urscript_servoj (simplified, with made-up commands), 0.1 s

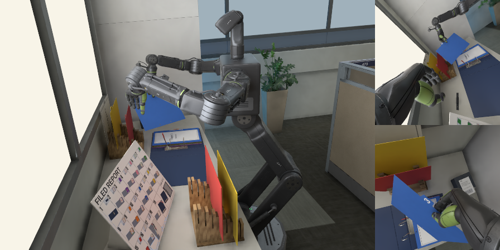R joints 75 53 -59 84 83 -98 69, 511 -283 276, -37 51 -78, 67 -43 -60, 0, tips 16 39 123, 21 50 124, 6 48 123, -12 46 121, -27 49 109. L joints 96 75 -78 100 130 -70 -45, 442 273 392, 9 -23 -97, -34 91 -25, 29, tips 15 -25 124, 21 -69 125, 4 -69 125, -12 -70 122, -27 -72 109. Torso joints 442. Base. Camera 145 1397 775, 9 -92 -38, -100 -7 -7
right: servoj([1.3007, 0.9191, -1.0276, 1.4711, 1.4499, -1.7025, 1.2035])
right: rq_move(255)
right: set_thumb([0.016, 0.039, 0.123])
right: set_index([0.021, 0.050, 0.124])
right: set_middle([0.006, 0.048, 0.123])
right: set_ring([-0.012, 0.046, 0.121])
right: set_little([-0.027, 0.049, 0.109])
left: servoj([1.6826, 1.3074, -1.3630, 1.7366, 2.2731, -1.2135, -0.7911])
left: rq_move(177)
left: set_thumb([0.015, -0.025, 0.124])
left: set_index([0.021, -0.069, 0.125])
left: set_middle([0.004, -0.069, 0.125])
left: set_ring([-0.012, -0.070, 0.122])
left: set_little([-0.027, -0.072, 0.109])
set_torso([0.442])
set_base([0.000, 0.000, 0.0000])

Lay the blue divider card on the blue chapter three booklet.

right: servoj([1.2275, 1.0008, -1.0168, 1.4357, 1.5744, -1.6841, 1.2758])
right: set_thumb([0.019, 0.073, 0.104])
right: set_index([0.019, 0.030, 0.113])
right: set_middle([0.004, 0.042, 0.119])
right: set_ring([-0.012, 0.043, 0.120])
right: set_little([-0.027, 0.048, 0.109])
left: servoj([1.6819, 1.3078, -1.3634, 1.7376, 2.2728, -1.2126, -0.7914])
left: rq_move(178)
left: set_index([0.021, -0.068, 0.126])
left: set_little([-0.027, -0.071, 0.109])
set_base([0.000, 0.000, 0.0001])
